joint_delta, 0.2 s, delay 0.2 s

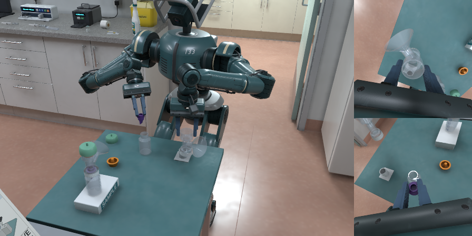R joints 61 32 -56 132 -129 85 40, 417 -16 159, 51 48 -71, 68 -73 0, 19. L joints 96 42 -78 83 -87 106 67, 521 240 198, 1 -1 -100, 42 -91 1, 46. Torso joints 315. Base. Camera 1380 644 796, -77 -40 -50, -46 89 0

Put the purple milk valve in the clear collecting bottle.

R509467487453487491488495 L500500500500499500499486
